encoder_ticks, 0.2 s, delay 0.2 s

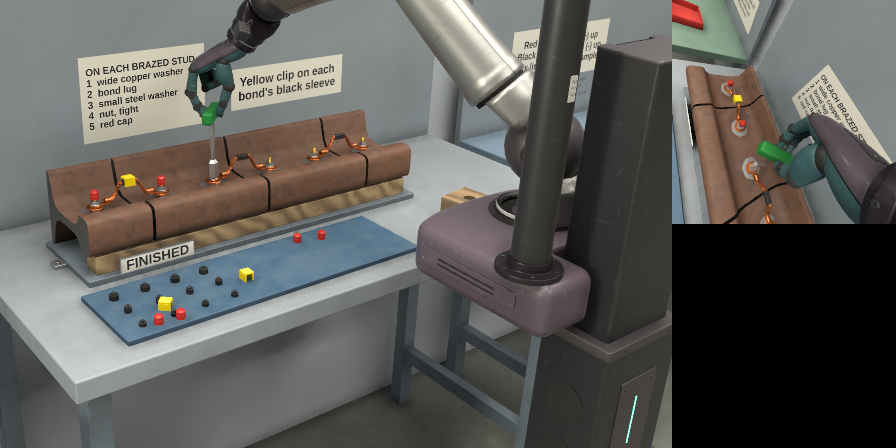R joints -29 46 -32 71 58 48 -63, 682 191 1038, -1 -1 -100, 74 67 -1, 14, tips 13 32 124, 23 60 124, 5 62 124, -10 43 56, -22 42 51. Torso joints 707. Base. Camera -711 1003 1539, 71 -57 -41, -61 -79 4
1715,2570,1680,2850,2712,2598,1328,14,13,32,124,23,60,124,5,62,124,-10,43,56,-22,42,51,707,0,0,2048

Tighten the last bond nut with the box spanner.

1422,2697,1307,2888,2581,2531,2116,0,18,64,109,21,44,118,5,47,117,-10,43,56,-22,42,51,706,0,0,2048
